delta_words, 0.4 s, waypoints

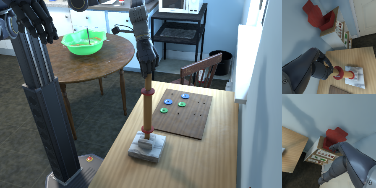R -265 215 604, 0 100 0, 84 0 -54, 96, tips 15 -12 123, 21 106 124, 4 106 125, -13 107 122, -28 104 102. L -6 515 894, 1 100 0, -26 0 97, 0, tips 18 -41 121, 17 -55 122, 6 -44 68, -10 -40 61, -21 -40 55. Base. Camera 933, -2 56 83, 100 4 0

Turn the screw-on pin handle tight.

R right 1 away 1 tipaway 0 L right 3 away 2 cw 32t499495499i501506499m500500495r500499495l500499497 B500500500
